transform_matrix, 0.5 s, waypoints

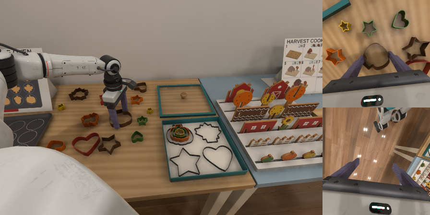R 300 -370 324, 0 0 -100, 56 83 0, 128. L 422 539 19, 0 0 -100, -88 -48 0, 94. Base. Head 40 40. Camera 135 55 529, 58 49 -64, 65 -76 0
right matrix: -0.826 0.563 0.002 0.300 0.563 0.826 -0.001 -0.370 -0.002 0.001 -1.000 0.324; gripper: 0.128
left matrix: 0.484 -0.875 0.000 0.422 -0.875 -0.484 0.002 0.539 -0.002 0.000 -1.000 0.019; gripper: 0.094
base: 0.000 0.000 0.000
head: 0.701 0.699

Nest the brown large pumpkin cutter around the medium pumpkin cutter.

left matrix: 0.484 -0.875 0.000 0.422 -0.875 -0.484 0.002 0.539 -0.002 -0.001 -1.000 0.033; gripper: 0.083
head: 0.700 0.699
